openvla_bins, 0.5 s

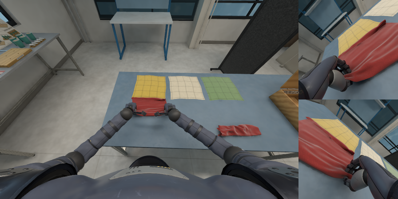R 132 101 791, 0 51 86, 1 -86 51, 15, tips 16 34 123, 21 63 124, 4 66 124, -12 63 122, -28 66 109. L -117 96 795, 0 51 86, -2 86 -51, 14, tips 16 -36 122, 21 -63 124, 4 -66 125, -12 -63 122, -28 -65 110. Base. Head 0 54. Camera 716, 0 -58 -81

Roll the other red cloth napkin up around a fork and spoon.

128 127 129 128 128 128 14 128 131 127 128 125 127 128 125 128 128 125 128 128 124 128 128 126 128 127 129 128 12 128 125 127 128 131 127 128 131 127 128 131 128 128 131 128 128 128 128 128 128
